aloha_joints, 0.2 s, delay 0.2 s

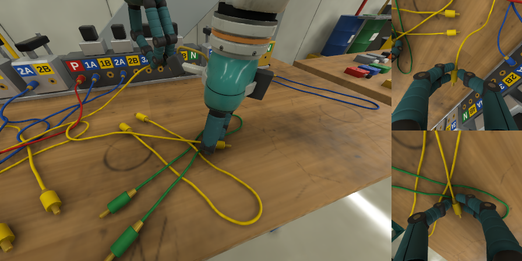R joints 78 40 -76 113 73 -80 109, 365 -30 17, 4 9 -100, 94 -33 0, 14, tips 0 -18 145, 12 6 147, -12 20 145. L joints 95 41 -79 81 95 -85 -70, 513 89 110, -1 0 -100, 63 78 0, 6, tips 0 9 143, 12 -12 147, -12 -17 145. Torso joints 482. Base. Head 0 43. Camera 191 0 203, 73 0 -68, 0 -100 0
[1.650, 0.722, -1.378, 1.422, 1.650, -1.482, -1.213, 0.05, 0.000, 0.009, 0.143, 0.012, -0.012, 0.147, -0.012, -0.017, 0.145, 1.361, 0.691, -1.326, 1.977, 1.281, -1.402, 1.906, 0.11, 0.000, -0.018, 0.145, 0.012, 0.006, 0.147, -0.012, 0.020, 0.145, 0.482, 0.000, 0.000, 0.000, 0.001, 0.751]

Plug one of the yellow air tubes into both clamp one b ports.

[1.652, 0.724, -1.377, 1.424, 1.650, -1.483, -1.212, 0.00, 0.000, -0.015, 0.129, 0.012, 0.012, 0.135, -0.012, 0.002, 0.137, 1.357, 0.689, -1.328, 1.974, 1.282, -1.397, 1.902, 0.00, 0.000, 0.008, 0.132, 0.012, -0.015, 0.135, -0.012, 0.002, 0.139, 0.482, 0.000, 0.000, 0.000, 0.002, 0.750]
